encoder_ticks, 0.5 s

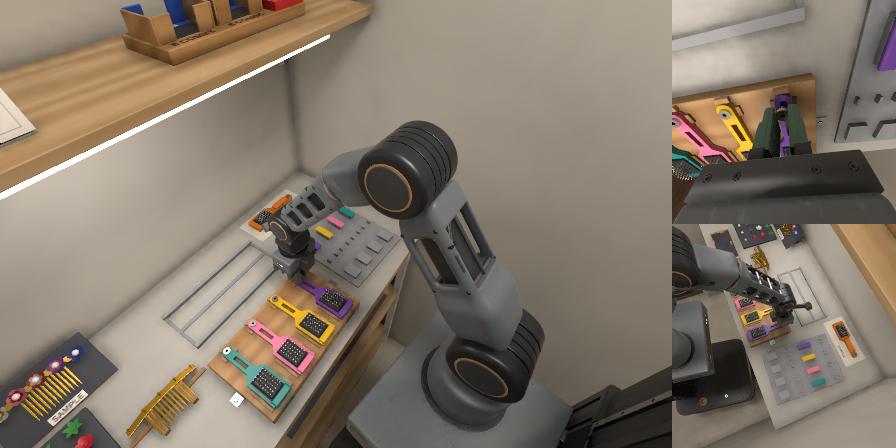R joints -6 33 110 0 37 -4, 491 44 67, 1 0 -100, 17 -99 0, 14. Torso joints 493. Base. Camera 89 321 759, 47 -49 -73, -71 -70 1
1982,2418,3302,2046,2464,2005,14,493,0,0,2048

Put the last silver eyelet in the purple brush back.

1983,2423,3304,2047,2456,2004,0,493,0,0,2048
